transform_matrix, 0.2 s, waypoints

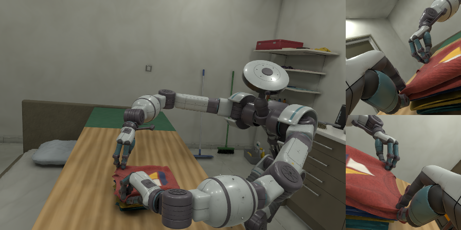R 945 -62 92, 24 26 -94, 62 70 35, 0, tips 22 50 154, 31 66 156, 4 58 153. L 1002 156 79, 15 -62 -77, -17 75 -64, 0, tips 20 -49 153, 27 -71 154, 5 -66 155. Base. Camera 1315 823 551, -55 -81 -22, -84 54 11
right matrix: -0.744 0.624 0.237 0.945 0.668 0.699 0.257 -0.062 -0.005 0.349 -0.937 0.092; gripper: 0.000; thumb: 0.022 0.050 0.154; index: 0.031 0.066 0.156; middle: 0.004 0.058 0.153
left matrix: -0.975 -0.166 0.147 1.002 -0.222 0.750 -0.624 0.156 -0.007 -0.641 -0.768 0.079; gripper: 0.000; thumb: 0.020 -0.049 0.153; index: 0.027 -0.071 0.154; middle: 0.005 -0.066 0.155
base: 0.000 0.000 0.000

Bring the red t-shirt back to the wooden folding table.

right matrix: -0.744 0.625 0.236 0.946 0.668 0.699 0.257 -0.061 -0.005 0.349 -0.937 0.091; thumb: 0.026 0.087 0.136; index: 0.028 0.040 0.144; middle: 0.007 0.050 0.148
left matrix: -0.975 -0.167 0.147 1.002 -0.223 0.750 -0.623 0.156 -0.006 -0.640 -0.768 0.079; thumb: 0.026 -0.084 0.136; index: 0.029 -0.048 0.145; middle: 0.007 -0.054 0.148
